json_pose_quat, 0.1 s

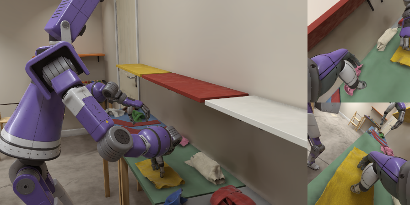R 423 -114 16, 0 3 -100, -5 100 3, 60, tips 15 8 124, 21 83 125, 4 84 125, -12 85 122. L 428 180 172, 26 -1 -97, -91 34 -24, 55, tips 15 -12 124, 21 -82 125, 4 -82 125, -13 -82 121. Base. Camera 17 -1287 605, 31 93 -22, 95 -32 -2
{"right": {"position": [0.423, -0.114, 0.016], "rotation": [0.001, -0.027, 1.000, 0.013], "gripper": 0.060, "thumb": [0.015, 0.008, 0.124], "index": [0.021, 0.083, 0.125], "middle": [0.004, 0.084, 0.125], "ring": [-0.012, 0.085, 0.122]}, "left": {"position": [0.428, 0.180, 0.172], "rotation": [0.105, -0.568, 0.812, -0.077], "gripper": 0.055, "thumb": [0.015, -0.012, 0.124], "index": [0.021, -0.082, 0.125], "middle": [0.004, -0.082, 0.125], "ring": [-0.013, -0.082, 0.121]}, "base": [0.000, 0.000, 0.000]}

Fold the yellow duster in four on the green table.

{"right": {"position": [0.423, -0.114, 0.014], "rotation": [-0.003, -0.026, 0.999, 0.018], "gripper": 0.037, "thumb": [0.015, 0.021, 0.124], "index": [0.021, 0.071, 0.125], "middle": [0.004, 0.071, 0.125], "ring": [-0.012, 0.072, 0.122]}, "left": {"position": [0.429, 0.180, 0.172], "gripper": 0.056, "index": [0.021, -0.081, 0.125]}}
